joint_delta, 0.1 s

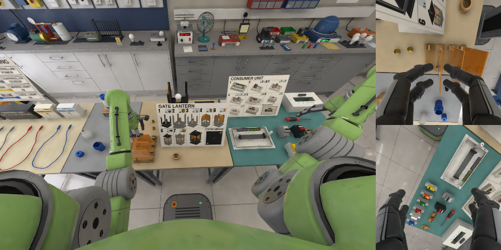R joints 52 27 81 6 64 -152 -19, 401 -606 317, 0 0 -100, 86 51 0, 126, tips 18 -74 147, 18 74 147, -18 74 147, -18 -74 147. L joints 9 -27 96 42 55 -141 47, 474 254 188, 2 0 -100, -100 0 -2, 20, tips 18 18 146, 18 -18 146, -18 -18 146, -18 18 146. Torso joints 835. Base. Head -2 56. Camera 104 -5 790, 56 -2 -83, -4 -100 0

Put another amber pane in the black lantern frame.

R500500501500500500500500t500500500i500500500m500500500r500500500 L501488489517491513489499t500500500i500500500m500500499r500500500 B500500500
